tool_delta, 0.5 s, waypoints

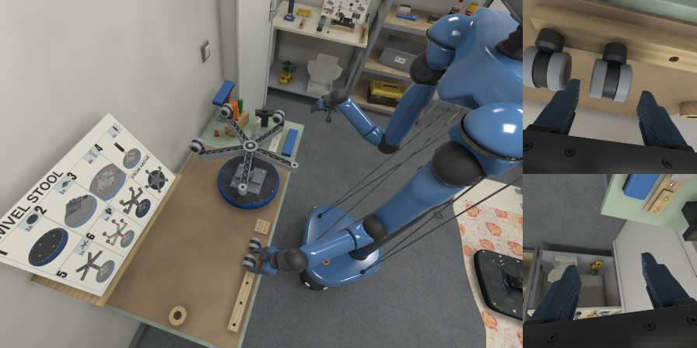R 378 867 1051, -11 82 56, -98 0 -20, 72. L 39 1028 276, -64 74 19, -28 0 -96, 68. Base. Camera 1129, 6 82 57, 100 -7 0

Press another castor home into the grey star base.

R500500500 L508500521501499501500 B500500500
